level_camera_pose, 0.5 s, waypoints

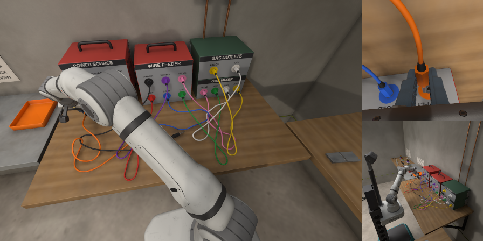R -452 543 575, -4 89 44, -99 0 -10, 16. Base. Head -15 47. Camera 624, 0 73 69, 100 0 0
R387636394496589544401500490016 B500500500 E500500

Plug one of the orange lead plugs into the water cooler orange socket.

R386642400492590544401500483000
